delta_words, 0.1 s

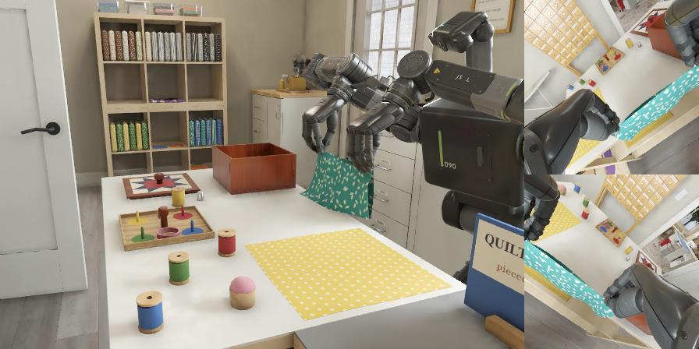R 150 208 1045, -1 100 0, -90 -1 -44, 0, tips 16 41 123, 22 49 125, 3 46 125, -13 47 121, -28 49 109. L 217 207 869, -1 100 0, 96 1 26, 0, tips 14 -38 125, 22 -49 125, 5 -48 125, -12 -47 122, -28 -49 109. Base. Camera 328, 0 25 97, 100 0 0

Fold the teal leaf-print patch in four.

R right 2 down 29 away 1 tipaway 0t504532482i497477488m502491495l500501500 L right 3 down 29 tipright 1 open 1t506457476i497523488m500511493r500500500l500500500 B500500500
